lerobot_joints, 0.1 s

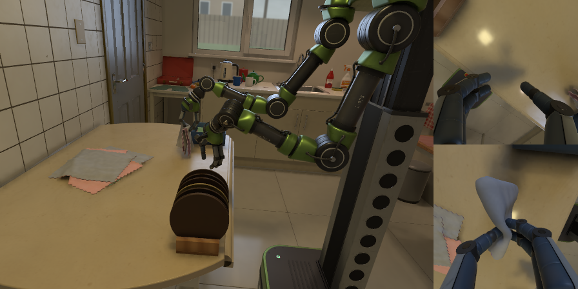R joints 3 24 86 11 -68 164, 682 -231 927, 5 1 -100, -98 -21 -5, 0, tips 0 -10 146, 12 7 147, -12 7 147. L joints -7 5 107 30 -74 141, 549 93 907, 9 -10 -99, 66 -74 14, 50, tips 0 34 145, 12 -33 146, -12 -33 147. Torso joints 656. Base. Camera 487 1030 1342, 4 -93 -36, -100 -6 6
{"right_j1.pos": 3.0, "right_j2.pos": 23.5, "right_j3.pos": 85.9, "right_j4.pos": 11.2, "right_j5.pos": -67.8, "right_j6.pos": 164.5, "right_grip.pos": 0, "right_thumb_x.pos": 0.0, "right_thumb_y.pos": -10.0, "right_thumb_z.pos": 145.5, "right_index_x.pos": 11.5, "right_index_y.pos": 7.2, "right_index_z.pos": 146.5, "right_middle_x.pos": -11.5, "right_middle_y.pos": 7.5, "right_middle_z.pos": 146.7, "left_j1.pos": -7.5, "left_j2.pos": 5.0, "left_j3.pos": 106.7, "left_j4.pos": 30.3, "left_j5.pos": -73.8, "left_j6.pos": 141.0, "left_grip.pos": 39, "left_thumb_x.pos": 0.0, "left_thumb_y.pos": 33.8, "left_thumb_z.pos": 145.1, "left_index_x.pos": 11.5, "left_index_y.pos": -33.0, "left_index_z.pos": 146.2, "left_middle_x.pos": -11.5, "left_middle_y.pos": -32.9, "left_middle_z.pos": 146.6, "t1.pos": 656.4, "forward.pos": 0.0, "left.pos": 0.0, "turn_left.pos": 0.0}

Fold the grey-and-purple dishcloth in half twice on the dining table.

{"right_j1.pos": 3.0, "right_j2.pos": 23.5, "right_j3.pos": 85.9, "right_j4.pos": 11.1, "right_j5.pos": -67.7, "right_j6.pos": 164.5, "right_grip.pos": 0, "right_thumb_x.pos": 0.0, "right_thumb_y.pos": 16.8, "right_thumb_z.pos": 130.2, "right_index_x.pos": 11.5, "right_index_y.pos": -14.2, "right_index_z.pos": 136.0, "right_middle_x.pos": -11.5, "right_middle_y.pos": -13.2, "right_middle_z.pos": 135.9, "left_j1.pos": -7.5, "left_j2.pos": 5.0, "left_j3.pos": 106.7, "left_j4.pos": 30.3, "left_j5.pos": -73.8, "left_j6.pos": 141.0, "left_grip.pos": 39, "left_thumb_x.pos": 0.0, "left_thumb_y.pos": 34.0, "left_thumb_z.pos": 145.0, "left_index_x.pos": 11.5, "left_index_y.pos": -33.4, "left_index_z.pos": 146.1, "left_middle_x.pos": -11.5, "left_middle_y.pos": -33.0, "left_middle_z.pos": 146.5, "t1.pos": 656.4, "forward.pos": 0.0, "left.pos": 0.2, "turn_left.pos": 0.0}
